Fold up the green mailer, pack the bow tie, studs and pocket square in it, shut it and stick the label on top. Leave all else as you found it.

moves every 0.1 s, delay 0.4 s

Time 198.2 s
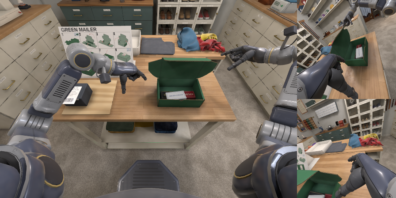C555 R595586366422561509513503599072t515488623i515606624m506544574r490541566l478539559e607597276 L483597337520598502417518447073t515513623i515395623m506456577r490460571l479461563e397594287 E500554

hold
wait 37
R498500499t500505501i500495501 L500498504497495496500t500495501i500512502
R496501499t500511502i500489502 L501496509494489493500t500488501i500519496
R495502499t500512501i500486501 L501495511493488492500i500518495
R496502499t500512499i500486495 L501495511493488491500t500489499i500514485
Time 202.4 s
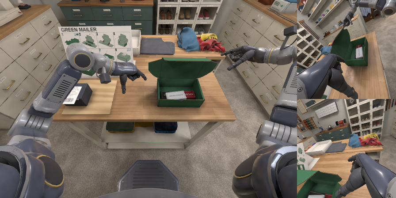C555 R595586366422561509513503599072t515488623i515606624m506544574r490541566l478539559e607597276 L483597337520598502417518447072t515512623i515395623m506456574r490460566l478461560e397594286 E500554

R496502498t500510494i500488490 L502495511493488491500t500490493i501512486
R496502498500499500500t500511488i501488483 L502495510493488491500t500487486i501511490
R496502498t501511484i501490487 L501495510493488492500t500488484i501510496
R496502499t501510487i501490492 L501495511493489492500t501488488i501506500
R496502499t501513492i501490498 L501495511493489491500t501488494i501505500
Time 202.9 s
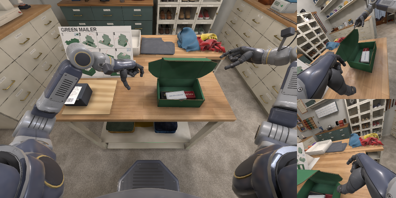C555 R594587366422561509513503599048t515502624i515588623m506544574r490541566l478539559e606598276 L484595342533594496432521430046t515498624i515418614m506456574r490460566l478461560e399596286 E500554

R496502499t501511497 L501495510493488491500t501489498i500505500e502502501
R496501498t501510499i501495500 L501495510494488492500t500494500i500501500
R496501498t500503500i500499500 L501495510494488492500t500500499i501504498m500500499r500500499l500500499
R497502498t500499499i501496498m500500499r500500499l500500499 L502495510493488492500t500503500i500502500m500501500r499500500l501500500
R497502499500499500500t499495500i500497500m500500501r500500501l501500500 L502496511493488492500t500499500m500500501r499500500
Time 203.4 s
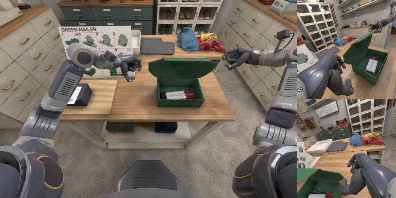C555 R592589366421561508512503599022t516520607i517571608m506544574r490541566l478539559e605599275 L486592349550586493453520414021t517479607i517431608m506456574r490460566l478461560e401599287 E500554

R496502499t500502500m500500501 L503496511493488491500t501497500m500500501r500500501
R496502499r500500501 L503497510493488491500t501496500
R496502499t501504500 L503498510493488492500t501497498i501504498m500500499r500500499
R496501498t501502499i501496499m500500499r500500499 L504499510494489492500t501492497i502509496m500500497r500500497l500500498
R496501498t501507497i502491496m500500497r500500497l500500498 L506500510494489492500t500499499i500502499m500500499r500500499l500499500
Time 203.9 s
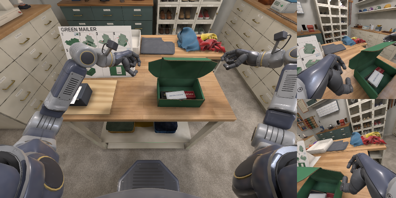C555 R590590366421561507511503599016t517523606i518566607m506544574r490540566l479539559e605601275 L488589355564577495477513403016t517476607i517434608m506457574r490460566l479461559e403600288 E500554

R496502499t500501499i500498499m500500499r500500499l500499500 L507502510493489492500t500500501i499497501m500500501l500500501
R496502499t500499501i499503501m500500501r500500501l500500501 L514508513495491494500r500500501e511502506
R495503499 L520513516498495497500r500500501e513501509
R490507499 L521515511499498499500e513503507
R484511500 L519514504e511505504
